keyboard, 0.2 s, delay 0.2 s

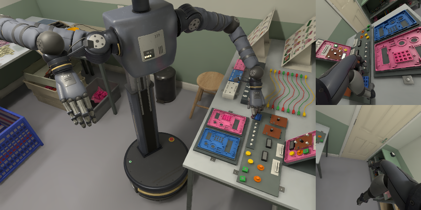R -267 475 504, 0 100 0, 51 0 -86, 96, tips 15 -12 123, 21 106 124, 4 106 125, -13 107 122, -28 104 102. L 446 891 849, 0 100 1, 5 -1 100, 36, tips 15 -11 112, 15 -82 113, 6 -44 74, -10 -40 66, -21 -39 60. Base. Camera 1740, -5 68 73, 100 7 0

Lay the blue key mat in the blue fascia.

L> d15 f3 w1 e8 x1
